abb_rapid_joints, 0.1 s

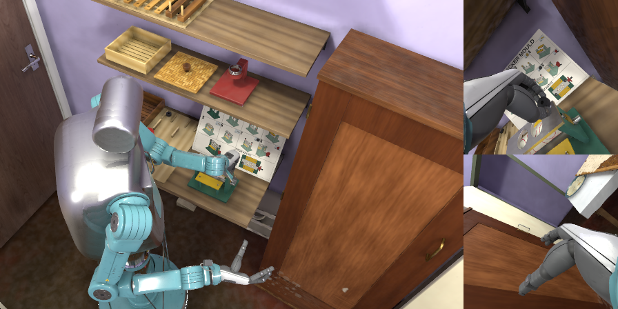R joints -26 3 24 132 40 -24 85, 395 -348 313, 87 48 14, 50 -81 -31, 96, tips 15 -12 123, 21 106 124, 4 106 125. L joints 25 0 -42 94 -36 -105 72, 477 128 171, 15 19 -97, -70 -67 -24, 21, tips 15 -30 124, 21 -66 125, 4 -65 125. Torso joints 487. Base. Camera 44 -839 1534, 26 58 -77, 95 -31 8
T_ROB_R: MoveAbsJ [-26.3,3.5,24.2,132.3,40.3,-23.9,84.8], vmax, fine, tool0;
T_ROB_R: g_MoveTo 96.0;
T_ROB_R: Set_thumb [15.0,-12.0,123.1];
T_ROB_R: Set_index [21.2,105.6,124.3];
T_ROB_R: Set_middle [4.0,106.3,125.3];
T_ROB_L: MoveAbsJ [25.4,0.0,-42.5,94.1,-36.3,-104.5,71.8], vmax, fine, tool0;
T_ROB_L: g_MoveTo 20.6;
T_ROB_L: Set_thumb [14.8,-29.9,123.7];
T_ROB_L: Set_index [20.6,-65.8,124.6];
T_ROB_L: Set_middle [3.6,-65.2,125.0];
Set_torso [486.7];
Set_base [0.0,0.0,0.0];

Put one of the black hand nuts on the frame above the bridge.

T_ROB_R: MoveAbsJ [-26.3,3.4,24.2,132.3,40.2,-24.0,84.8], vmax, fine, tool0;
T_ROB_L: MoveAbsJ [25.4,0.2,-42.2,94.0,-36.0,-104.1,71.8], vmax, fine, tool0;
T_ROB_L: g_MoveTo 5.8;
T_ROB_L: Set_thumb [16.2,-44.4,119.4];
T_ROB_L: Set_index [20.2,-57.9,122.4];
T_ROB_L: Set_middle [4.2,-60.4,123.5];
Set_base [0.0,-0.1,0.0];
